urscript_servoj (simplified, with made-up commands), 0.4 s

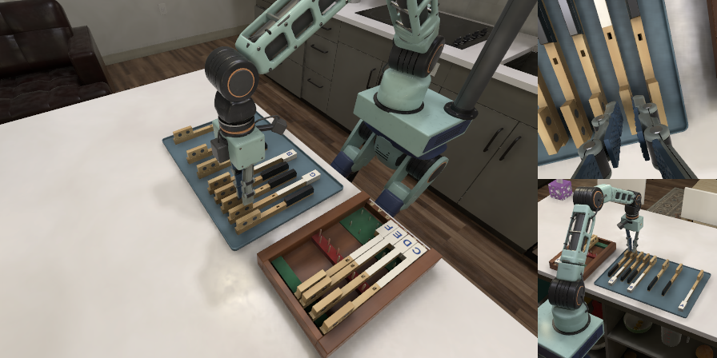R joints -17 41 -15 79 11 62 -3, 605 72 84, 0 0 -100, -4 100 0, 15. Torso joints 356. Base. Camera 770 459 562, -35 -60 -72, -86 51 -1
servoj([-0.2888, 0.7130, -0.2619, 1.3801, 0.1970, 1.0763, -0.0510])
rq_move(228)
set_torso([0.356])
set_base([0.000, 0.000, 0.0000])

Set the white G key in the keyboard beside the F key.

servoj([-0.3046, 0.7214, -0.2851, 1.3871, 0.2156, 1.0649, -0.0717])
rq_move(215)
set_torso([0.355])
